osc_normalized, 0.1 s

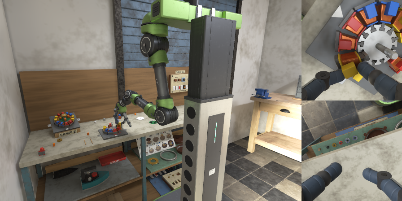R 267 -478 198, 0 0 -100, 24 97 1, 66, tips 0 -21 146, 12 104 128, -12 21 147. L 397 336 82, 8 14 -99, 82 55 15, 58, tips 0 16 146, 12 -104 128, -12 -15 143. Base. Camera -701 689 519, 85 -48 -23, -50 -87 -1

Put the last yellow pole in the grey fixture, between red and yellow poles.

[0.000, 0.000, 0.000, 0.000, 0.000, 0.000, -0.04, 0.000, 0.000, 0.000, 0.000, 0.000, 0.000, 0.000, 0.000, 0.000, 0.000, 0.001, -0.016, 0.000, 0.000, 0.000, 0.31, 0.000, 0.000, 0.000, 0.000, 0.000, 0.000, 0.000, 0.000, 0.000, 0.000, 0.000, 0.000]
